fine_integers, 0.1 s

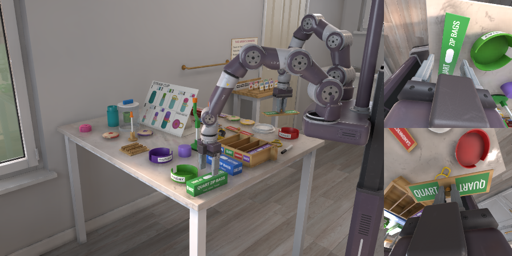R 355 -300 1068, 1 0 -100, -70 -72 -1, 17. L 435 394 967, -1 0 -100, 94 -34 0, 66. Base. Camera -141 1496 1555, 49 -82 -32, -86 -51 0
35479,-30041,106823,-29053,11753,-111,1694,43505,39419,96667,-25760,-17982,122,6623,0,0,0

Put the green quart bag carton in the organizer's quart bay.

35488,-30077,106836,-29051,11747,-112,1095,43593,39655,96633,-25727,-17971,61,6624,0,4,1
